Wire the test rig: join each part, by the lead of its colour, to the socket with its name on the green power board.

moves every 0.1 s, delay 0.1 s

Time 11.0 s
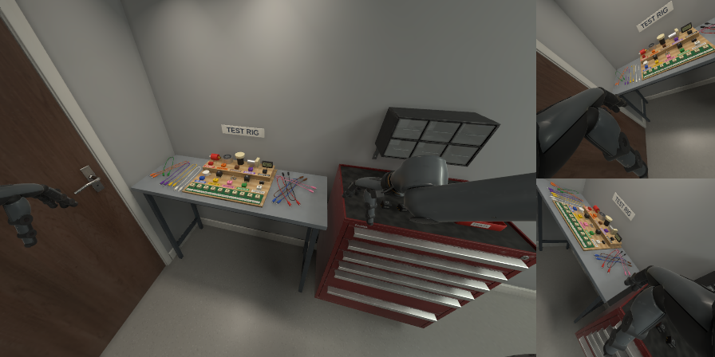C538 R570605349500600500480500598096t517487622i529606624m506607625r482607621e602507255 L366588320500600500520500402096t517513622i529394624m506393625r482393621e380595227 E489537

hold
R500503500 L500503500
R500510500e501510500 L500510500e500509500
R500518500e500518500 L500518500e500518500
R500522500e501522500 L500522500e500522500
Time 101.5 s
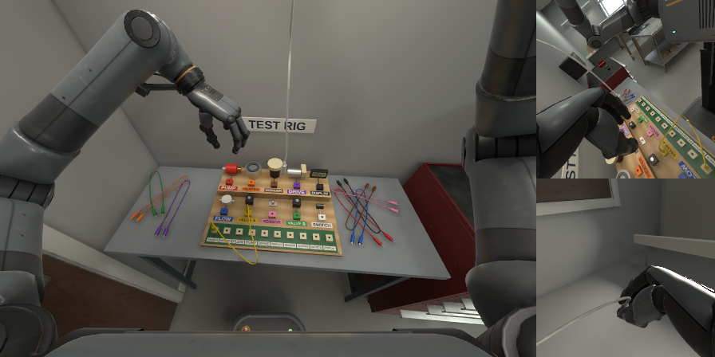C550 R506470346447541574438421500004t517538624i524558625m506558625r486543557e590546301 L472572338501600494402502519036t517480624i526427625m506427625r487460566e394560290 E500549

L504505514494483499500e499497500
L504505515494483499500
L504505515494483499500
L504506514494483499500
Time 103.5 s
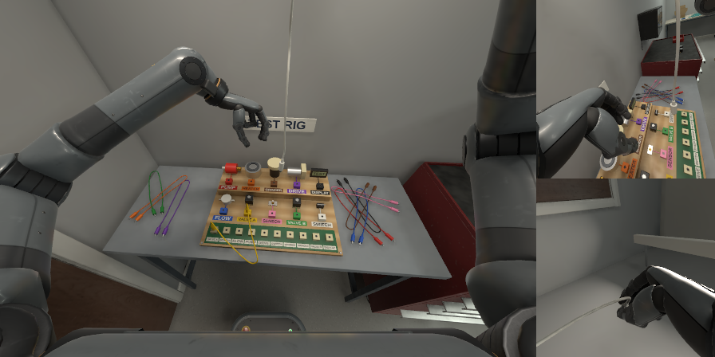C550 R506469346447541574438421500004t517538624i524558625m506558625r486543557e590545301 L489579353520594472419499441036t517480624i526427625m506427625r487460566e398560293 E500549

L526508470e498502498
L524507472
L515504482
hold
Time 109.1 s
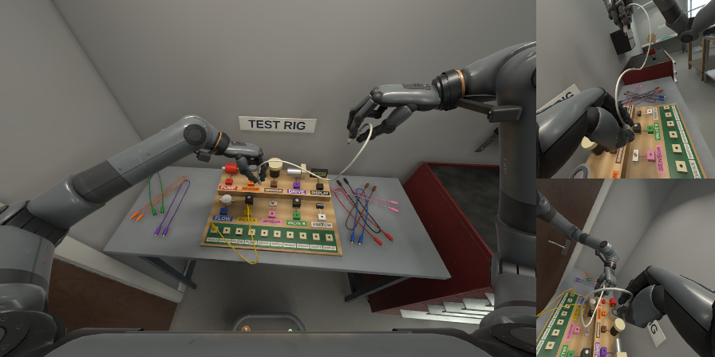C550 R549560332460592505416462539002t517538623i524557624m506557625r486543557e612590263 L491605340529593477410519462004t516465623i524444625m506446624r486457556e391576281 E500549

R505551502492504495500 L499515493504495504500
R503551502493504495500 L500512493502495504500
R501553502494505494500 L501509493501495504500
R500552502496507494500 L501507494501495504500
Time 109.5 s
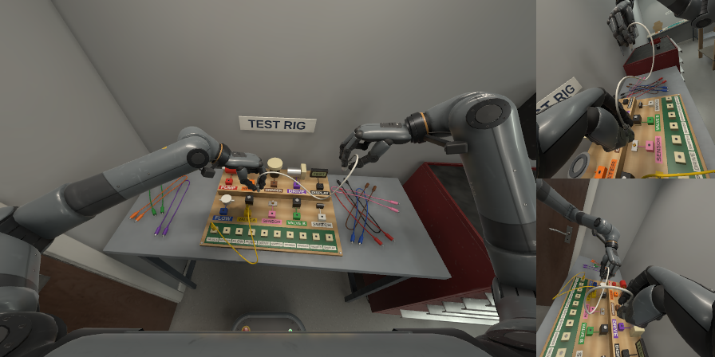C550 R552583333467594494416473547002t517538623i524557624m506557625r486543557e612595255 L490611337525596484412516456004t516465623i524444625m506446624r486457556e388576278 E500549

R499551501497508494500 L501506495501496503500
R498545500498508494500 L501504496501497502500
R498539499499507494500 L501503496500497502500
R498528499500505495500 L501502497
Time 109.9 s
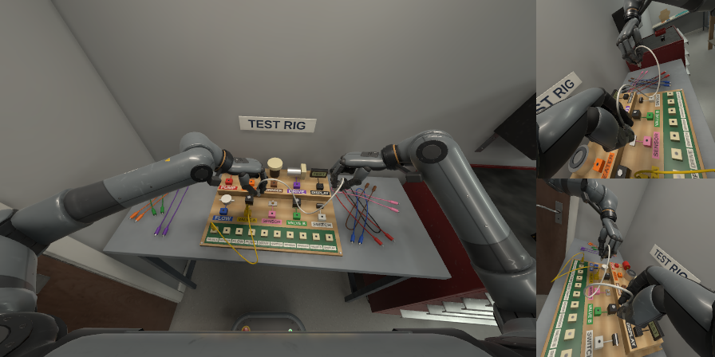C550 R552608333475596491420485559002t517538623i524557624m506557625r486543557e611599247 L490614335521597488414512450004t516465623i524444625m506446624r486457556e387576276 E500549

R499518499500504497500t502521492 L501501498500498501500
R499509499
hold
R500500500
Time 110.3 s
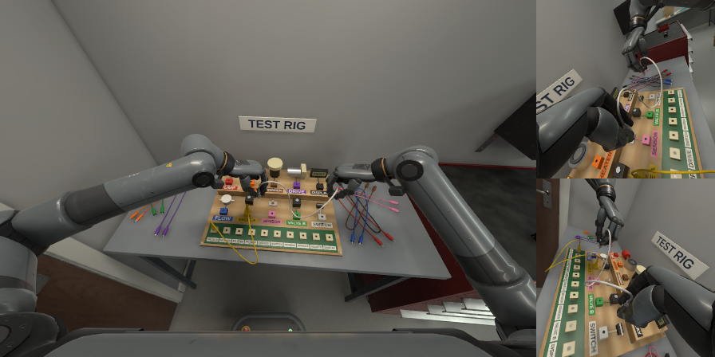C550 R552617333479597492423489563002t517538623i524557624m506557625r486543557e611600244 L491615334520597488416510447004t516465623i524444625m506446624r486457556e387576276 E500549

hold
hold
hold
R500506500
R500514500500500499500
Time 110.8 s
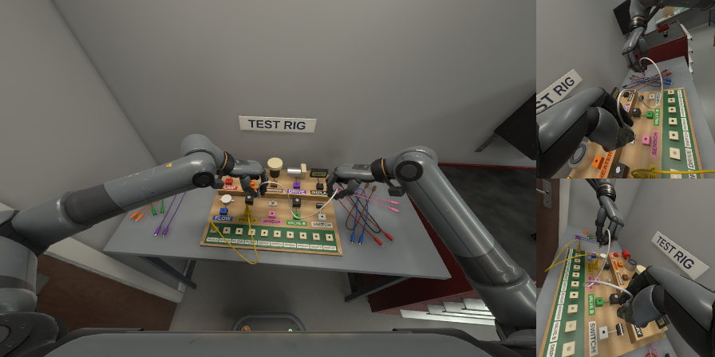C550 R552617333479597492423489563002t517538623i524557624m506557625r486543557e611600243 L491615334520597488416510448004t516465623i524444625m506446624r486457556e387576276 E500549

R499524501
R499532501499500499500
R499537501
R499538501499500499500
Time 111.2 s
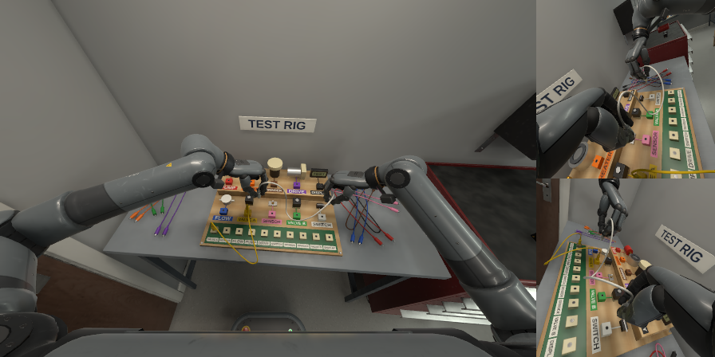C550 R552627333480598491423490563002t517538623i524557624m506557625r486543557e609602242 L491615334520597488416511448004t516465623i524444625m506446624r486457556e387576276 E500549

R499534500
R500529500500500499500
R500521500
R500513499
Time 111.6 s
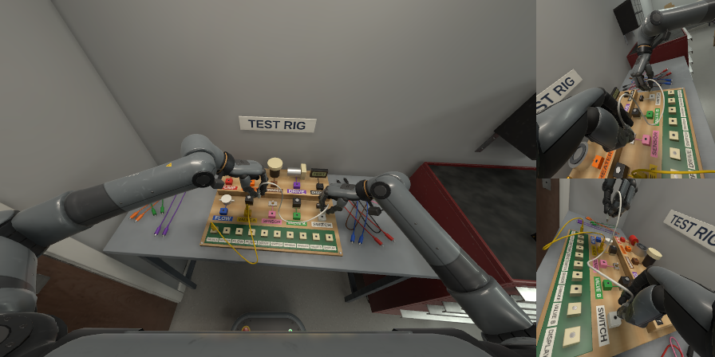C550 R551642334481598490423492563002t517538623i524557624m506557625r486543557e607605240 L491615334520597488416510448004t516465623i524444625m506446624r486457556e387576276 E500549

R500508500
R500507500
R500505500
R500505499
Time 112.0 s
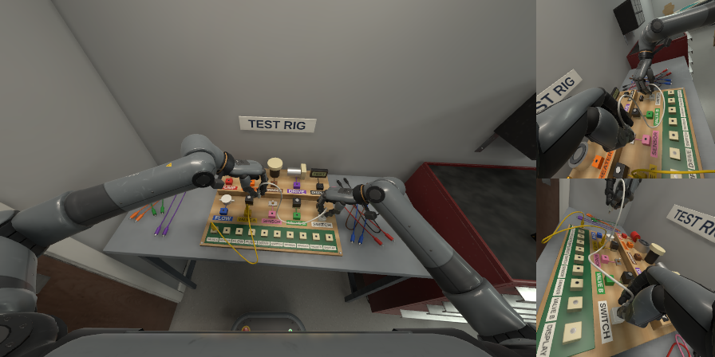C550 R551646334481598490423492563002t517538623i524557624m506557625r486543557e606606240 L491615334520597488416511448004t516465623i524444625m506446624r486457556e387576276 E500549

R501504500
hold
hold
hold
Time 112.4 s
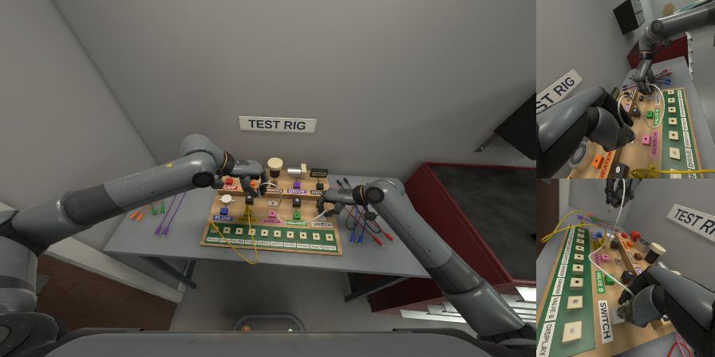C550 R551647334481598490423491563002t517538623i524557624m506558625r486543557e606606240 L491615334520597488416511448004t516465623i524444625m506446624r486457556e387576276 E500549

R501503499500500500500
R501505498502500500500
R501506497503500500500
R501507497502500500500
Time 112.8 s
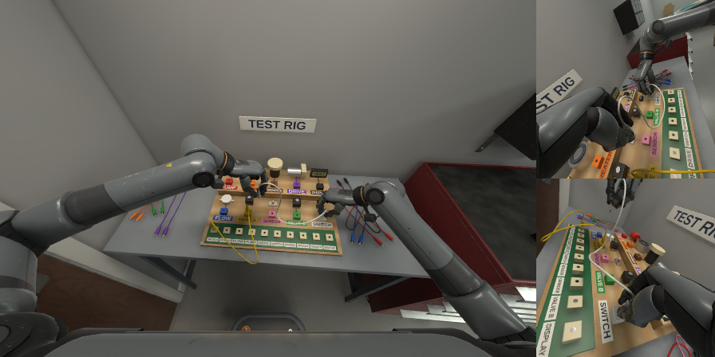C550 R551647334481598493423490563002t517539623i524557624m506558625r486543557e606607239 L491615334520597488416511448004t516465623i524444625m506446624r486457556e387576276 E500549

R502509497501500500500t501520492m500487493
R502510498
R501509498
R502510498
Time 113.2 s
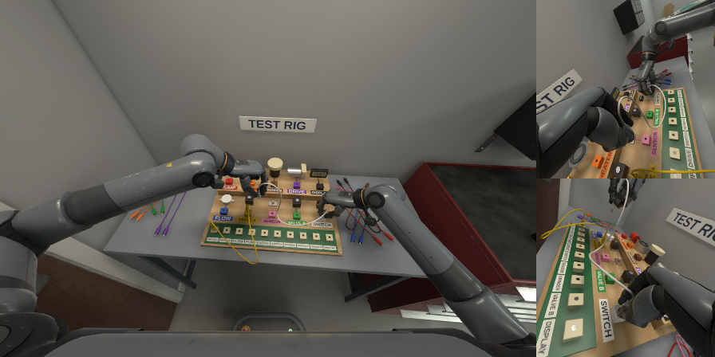C550 R552648334480598495423488563002t517539623i524557624m506558625r486543557e606607237 L491615334520597488416511448004t516465623i524444625m506446624r486457556e387576276 E500549

R502511498
R502512498
R502514498t503522491m500488495
R502515498
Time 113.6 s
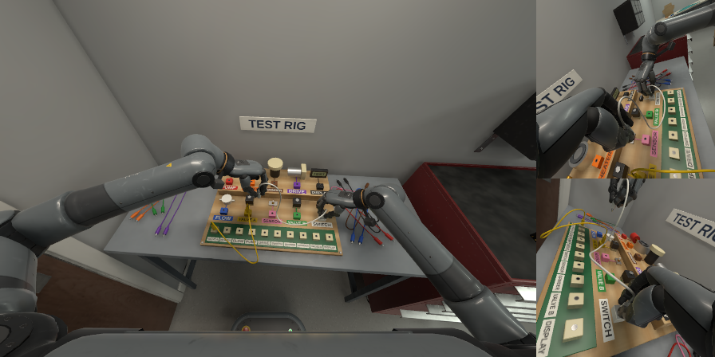C550 R552648334480598496423487563002t517539623i524557624m506558625r486543557e606607238 L491615334520597488416511448004t516465623i524444625m506446624r486457556e388576277 E500549

R501501502500500500500
hold
hold
hold
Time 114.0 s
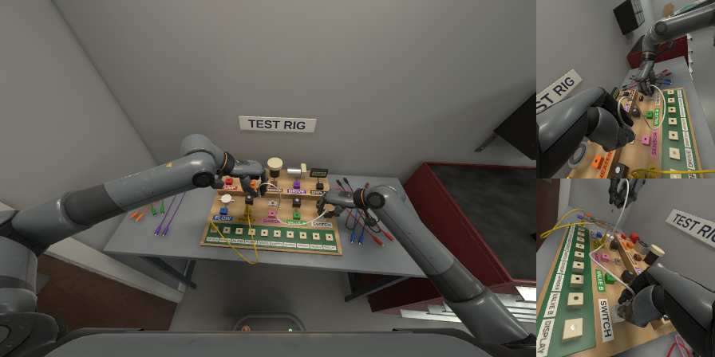C550 R551648334480598496423487562001t517540623i524558624m506558625r486543557e605607237 L491615334520597488416511448004t516465623i524444625m506446624r486457556e387576276 E500549

hold
hold
R501500501
R501499501
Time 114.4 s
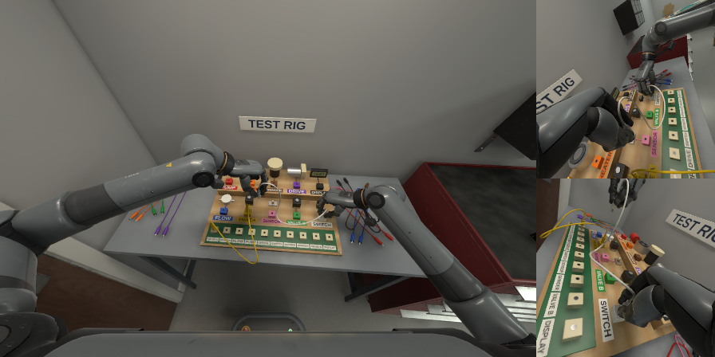C550 R552648334480598496423487563002t517540623i524558624m506558625r486543557e605607237 L491615334520597488416511448004t516465623i524444625m506446624r486457556e387576277 E500549

R500498501
hold
hold
Rt501511496i500494498m500494497 L504499503502500498500
R500499501t500500499i500499500m500499500 L510498508505500495500
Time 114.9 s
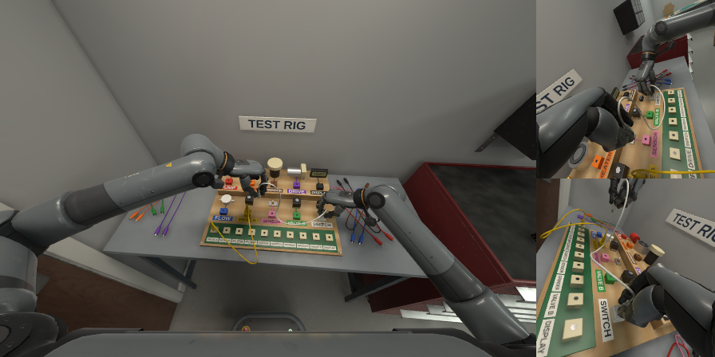C550 R551648334480598496423487563002t517540623i524558624m506558625r486543557e605607237 L491615334520597488416510448004t516465623i524444625m506446624r486457556e387576276 E500549

Rt500499500i500501500m500501500 L517497513508500491500
R500498501t500499500i500502500m500502500 L522496515511500489500
R501495501t500499500i500502500m500503500 L524496515513499488500t502482494m500507496
R502491502t500499500i500503500m500503500 L525495512514498488500t503480493i499512496m500508496
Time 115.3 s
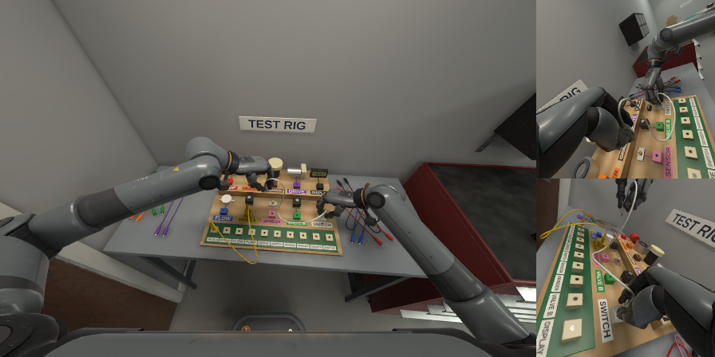C550 R551648334480598496423487563006t517537623i525560625m506560626r486543557e605607237 L498614339531595499418526450004t516465623i524444625m506446624r486457556e390581277 E500549

R503483503t500491500i501508500m500507500r500499504 L526495508514497488500t503478491i499513495m500509495
R505476504t500488500i501509500m500507499r500499505 L528495505514495489500t503477491i499514495m500510495
R506470505t500491500i501506500r500499505 L530496500513492492500
R507465507i500502500r500499505 L531497496512489495500
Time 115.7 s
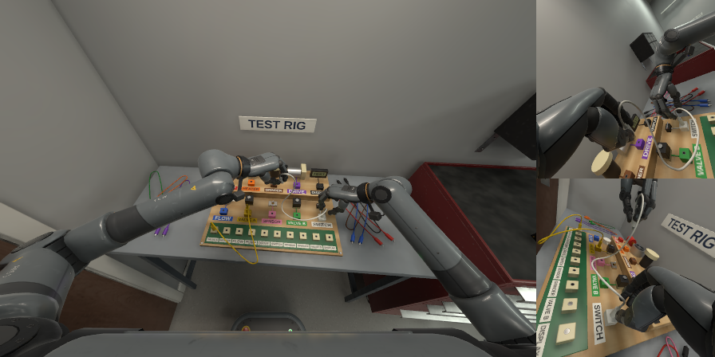C550 R553641335480598496423487563020t517530624i525567625m506566625r487542560e607605238 L510611344546587520426549454003t516464623i524444625m506446624r486457556e397595274 E500549

R506462506r500499505 L530498492508487500500
R505461505499500500500r500499504 L529499490503485504500
R505462505498500499500 L523499489497487507500
R505465504496499499500 L516499489492490510500
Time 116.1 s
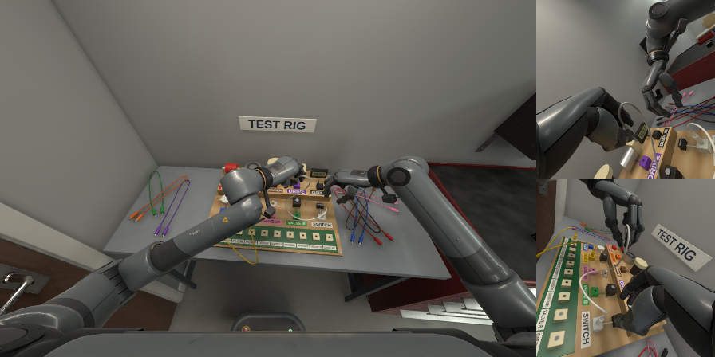C550 R555626338480598496423487563027t517525623i526569625m506568625r487541565e610601243 L521611343543583536435556449003t516464623i524444625m506446624r486457556e417615266 E500549

R505472499494499498500 L509500490488494511500
R505480493493499496500 L503501491486498510500t503483494i499511496m500507496
R503490488494500496500 L496504490485502509500
R501496487496500497500 L491506488485505507500
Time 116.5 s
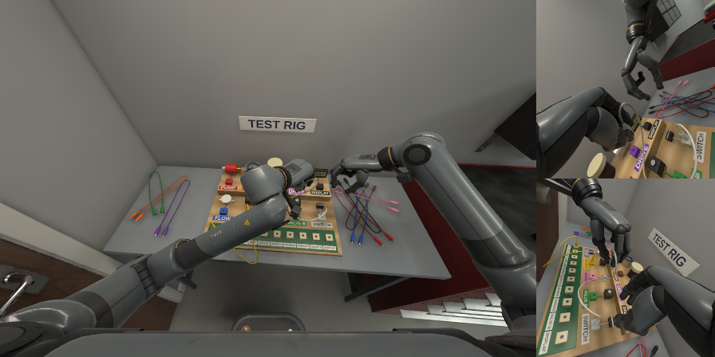C550 R558612337484598488422495563027t517525623i526569625m506569625r487540566e613595249 L527611337525593526435536433003t516464623i524444625m506446624r486457556e427615272 E500549

R500499491 L485509486485508505500
L480513485485510503500
L473518481486511500500t503482494m500508496
R500500501 L469520477489511498500t503480493i499513495m500509496
